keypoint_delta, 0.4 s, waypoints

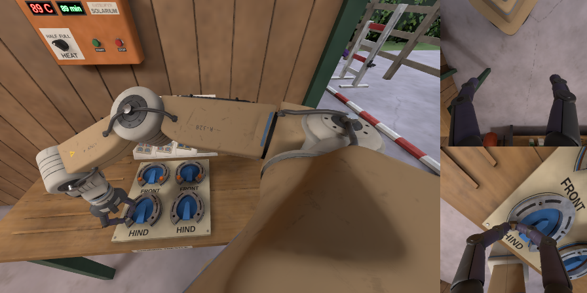R -321 552 217, 0 100 0, 66 0 75, 9, tips 0 -14 145, 0 12 146. L -412 511 -183, 0 100 0, 10 0 -100, 126, tips 0 74 147, 0 -73 147. Base. Head -56 44. Camera 608, 0 70 72, 100 0 0

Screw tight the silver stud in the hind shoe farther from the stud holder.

R500500501499500519501500479t500510496i500485494 L500500500498500499501500499t500500500i500500500 B500499500
